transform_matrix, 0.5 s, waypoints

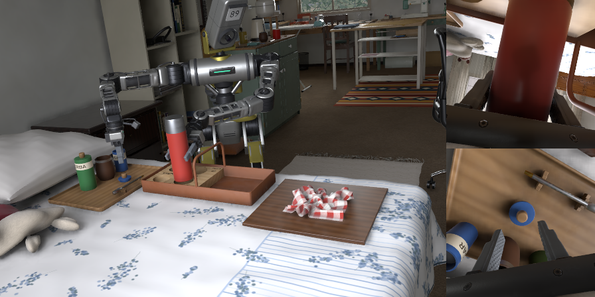R 437 -437 101, 0 0 -100, 99 17 0, 50. L 613 -187 141, 81 -42 -41, 46 89 0, 70. Base. Camera 2136 26 641, -95 -3 -30, 0 99 -11
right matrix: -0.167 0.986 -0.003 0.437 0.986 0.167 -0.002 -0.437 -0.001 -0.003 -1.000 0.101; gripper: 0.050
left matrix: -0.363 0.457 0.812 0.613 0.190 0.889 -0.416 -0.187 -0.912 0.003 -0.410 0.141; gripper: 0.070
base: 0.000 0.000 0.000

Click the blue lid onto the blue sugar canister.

right matrix: -0.166 0.986 -0.002 0.438 0.986 0.166 0.000 -0.438 0.000 -0.002 -1.000 0.032
left matrix: -0.363 0.457 0.812 0.612 0.190 0.889 -0.416 -0.187 -0.912 0.003 -0.409 0.141; gripper: 0.060
